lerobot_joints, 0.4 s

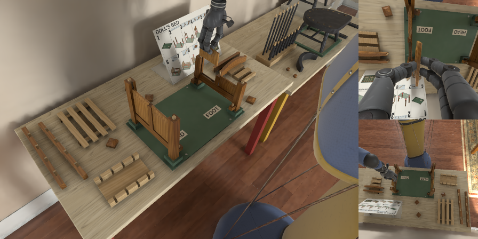R joints 100 66 -122 122 -63 -7 75, 583 -400 1054, 3 8 -100, 39 92 9, 2, tips 0 -13 176, 15 11 177, -15 11 178. Torso joints 947. Base. Camera 317 528 1694, 26 -59 -77, -91 -42 2
{"j1.pos": 99.5, "j2.pos": 66.0, "j3.pos": -121.8, "j4.pos": 121.5, "j5.pos": -63.4, "j6.pos": -7.4, "j7.pos": 75.0, "grip.pos": 1, "thumb_x.pos": 0.0, "thumb_y.pos": -13.2, "thumb_z.pos": 175.9, "index_x.pos": 15.2, "index_y.pos": 11.4, "index_z.pos": 177.3, "middle_x.pos": -15.2, "middle_y.pos": 11.1, "middle_z.pos": 177.9, "t1.pos": 947.4, "forward.pos": 0.0, "left.pos": 0.0, "turn_left.pos": 0.0}

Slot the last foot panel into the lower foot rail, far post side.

{"j1.pos": 98.1, "j2.pos": 68.3, "j3.pos": -122.1, "j4.pos": 120.0, "j5.pos": -62.3, "j6.pos": -7.8, "j7.pos": 70.7, "grip.pos": 0, "thumb_x.pos": 0.0, "thumb_y.pos": 8.2, "thumb_z.pos": 164.7, "index_x.pos": 15.2, "index_y.pos": -3.7, "index_z.pos": 170.1, "middle_x.pos": -15.2, "middle_y.pos": -7.1, "middle_z.pos": 170.0, "t1.pos": 947.1, "forward.pos": 0.0, "left.pos": 0.0, "turn_left.pos": 0.0}
